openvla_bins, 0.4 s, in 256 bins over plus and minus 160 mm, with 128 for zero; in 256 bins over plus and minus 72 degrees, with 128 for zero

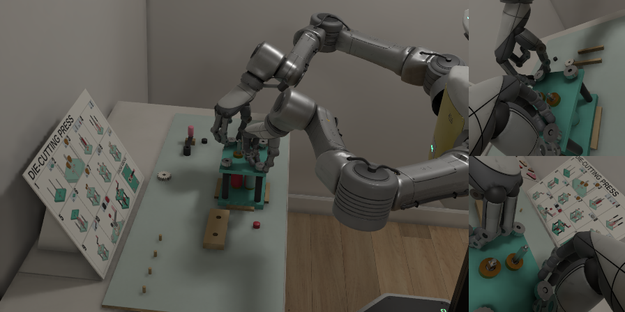R -6 -48 1672, -5 85 52, -84 25 -48, 28, tips 15 29 134, 26 73 136, 7 73 135, -11 44 68. L 66 20 1566, -5 86 51, 63 42 -66, 26, tips 15 -29 134, 26 -73 135, 6 -71 134, -11 -44 68. Base. Camera 958, 5 -86 -51

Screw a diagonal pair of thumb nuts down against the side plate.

127 127 129 132 62 88 68 128 129 129 127 125 128 128 128 129 128 128 131 128 128 129 133 61 88 67 128 127 129 128 128 128 129 128 129 128 128 131 128 128 128
